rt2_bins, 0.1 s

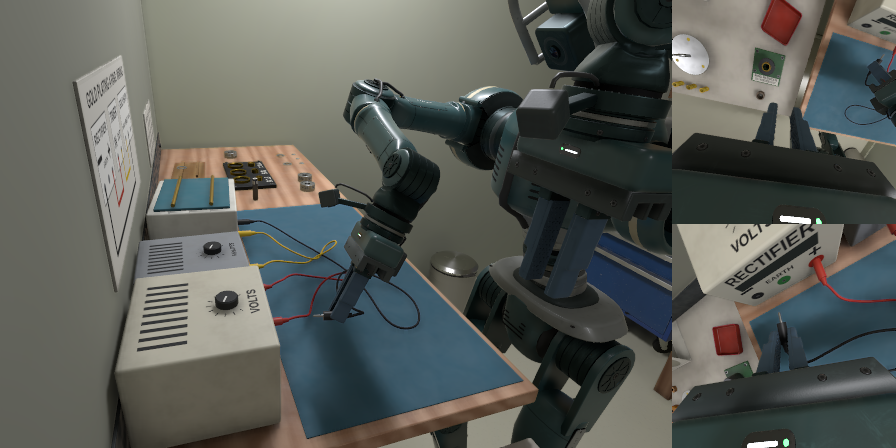R 517 117 103, 48 11 -87, -21 -95 -23, 12. L 417 339 275, 9 0 -100, 0 -100 0, 20. Base. Camera 702 568 453, -33 -85 -41, -94 34 5

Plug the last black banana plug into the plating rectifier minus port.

0 135 138 119 130 127 137 255 128 128 128 128 128 128 209 128 128 128
